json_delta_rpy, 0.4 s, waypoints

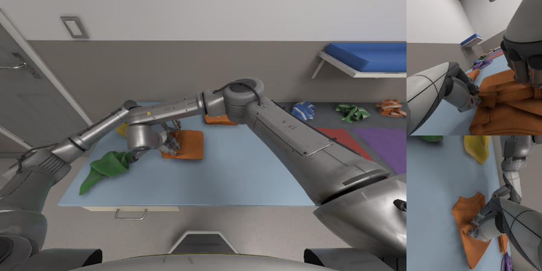R 509 138 810, 0 -54 -84, 93 32 -20, 0, tips 17 44 135, 22 59 135, 8 57 136, -11 51 131. L 654 140 810, 0 -54 -84, -31 80 -51, 0, tips 16 -36 134, 25 -52 135, 7 -53 137, -11 -52 131. Base. Head 0 48. Camera 135 3 1341, 67 0 -75, 0 -100 0

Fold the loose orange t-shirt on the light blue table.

{"right": {"position": {"x": 0.0, "y": 0.0, "z": -4.0}, "rotation": {"roll": 0.2, "pitch": 0.0, "yaw": 0.1}, "thumb": {"thumb_x": 5.9, "thumb_y": 41.8, "thumb_z": -23.8}, "index": {"index_x": -1.7, "index_y": -20.8, "index_z": -9.9}, "middle": {"middle_x": -2.4, "middle_y": -14.7, "middle_z": -7.4}, "ring": {"ring_x": 0.0, "ring_y": 0.5, "ring_z": -0.2}}, "left": {"position": {"x": 0.0, "y": 2.0, "z": -4.0}, "rotation": {"roll": -0.1, "pitch": -0.1, "yaw": 0.0}, "thumb": {"thumb_x": 5.8, "thumb_y": -41.0, "thumb_z": -21.0}, "index": {"index_x": -6.9, "index_y": 22.7, "index_z": -12.0}, "middle": {"middle_x": -1.7, "middle_y": 14.1, "middle_z": -8.3}, "ring": {"ring_x": 0.0, "ring_y": -0.8, "ring_z": 0.0}}}
